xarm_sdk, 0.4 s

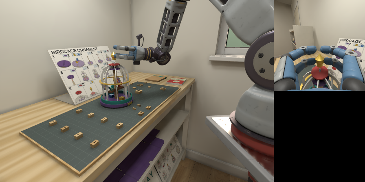R 713 -392 1056, 94 30 13, 31 -95 0, 8, tips 19 -14 128, 18 10 127, -18 19 130, -18 -17 130. Base. Camera 641 311 1105, -4 -94 -33, -100 5 -2
arm.set_servo_cartesian([712.6, -391.9, 1056.0, -0.7, -82.4, -161.5])
arm.set_gripper_position(53)
arm.move_thumb(18.7, -13.6, 127.5)
arm.move_index(18.4, 10.3, 126.7)
arm.move_middle(-18.4, 18.7, 129.8)
arm.move_ring(-18.4, -17.2, 129.9)
base.move(0.0, 0.0, 0.0)

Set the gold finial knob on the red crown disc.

arm.set_servo_cartesian([712.3, -391.2, 1051.2, -3.9, -81.8, -158.3])
arm.set_gripper_position(55)
arm.move_index(18.4, 10.5, 126.9)
arm.move_middle(-18.4, 9.0, 125.3)
arm.move_ring(-18.4, -8.1, 126.0)
base.move(0.0, -0.1, 0.0)
